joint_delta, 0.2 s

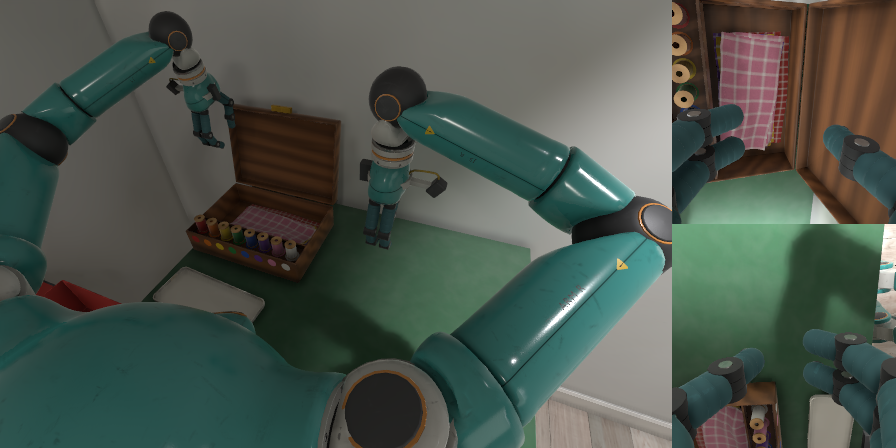R joints 102 69 -50 118 -70 107 84, 394 -180 1073, 0 0 -100, -99 14 0, 24, tips 0 -21 146, 12 20 146, -12 20 147. L joints 105 62 -54 78 -95 99 31, 617 246 1100, 27 -3 -96, 95 -13 28, 50, tips 0 34 146, 12 -33 146, -12 -33 146. Torso joints 441. Base. Camera -30 -217 1479, 71 21 -68, 26 -97 -3

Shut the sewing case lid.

R500500500500500500500499t500500500i500500500m500500500 L519473498476475479503501t500500500i500501500m500501500
